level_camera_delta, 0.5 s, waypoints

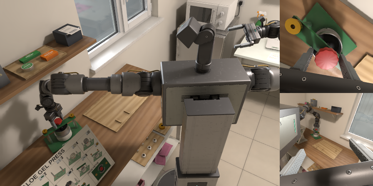R 472 599 1089, -99 15 -2, -8 -38 92, 110. L -586 1010 895, 0 100 0, 30 0 96, 64. Base. Camera 1156, -5 66 75, 100 7 0

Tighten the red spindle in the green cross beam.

R500500500 L500499500500365500500 B500500500
